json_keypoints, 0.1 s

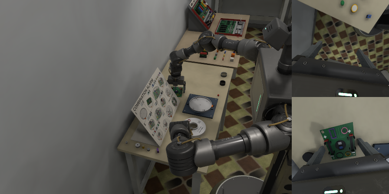R 569 -490 12, 0 0 -100, -100 -2 0, 104. L 433 207 95, 0 0 -100, -100 0 0, 110. Base. Camera 347 966 1227, 23 -73 -65, -97 -23 -9
{"right": {"points": [569.7, -490.6, 132.1, 631.4, -489.5, 12.0, 507.5, -491.5, 12.3]}, "left": {"points": [433.4, 207.6, 215.4, 367.9, 207.0, 95.7, 497.9, 207.4, 95.1]}, "base": [0.0, 0.0, 0.000]}

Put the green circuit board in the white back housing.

{"right": {"points": [569.8, -490.8, 132.1, 618.5, -489.8, 11.9, 520.5, -491.4, 12.2]}, "left": {"points": [433.4, 207.7, 215.4, 367.9, 207.2, 95.6, 497.9, 207.5, 95.1]}}
